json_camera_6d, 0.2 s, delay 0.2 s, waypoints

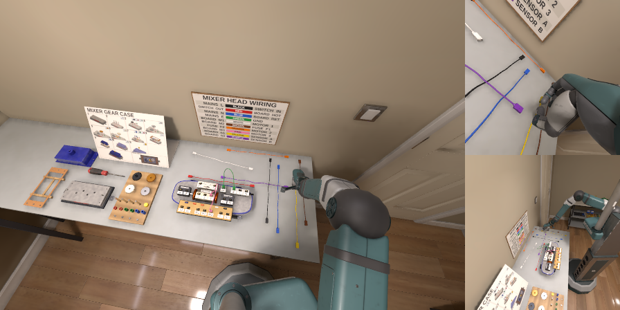R 310 143 943, 7 54 84, 20 -83 51, 2, tips 18 35 106, 18 59 108, 6 43 74. Base. Head 82 58. Camera 930, 0 -53 -85
{"arm": {"position": [0.310, 0.143, 0.943], "rotation": [-0.978, -0.132, 0.163, 0.198, -0.834, 0.515], "gripper": 0.002, "thumb": [0.018, 0.035, 0.106], "index": [0.018, 0.059, 0.108], "middle": [0.006, 0.043, 0.074]}, "base": [0.000, 0.000, 0.000], "head": [1.432, 1.014]}

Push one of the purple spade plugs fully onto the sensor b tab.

{"arm": {"position": [0.280, 0.159, 0.968], "rotation": [-0.979, -0.129, 0.161, 0.195, -0.833, 0.518], "gripper": 0.002, "thumb": [0.018, 0.035, 0.106], "index": [0.018, 0.059, 0.108], "middle": [0.006, 0.044, 0.074]}, "base": [0.000, 0.000, -0.001], "head": [1.422, 1.013]}
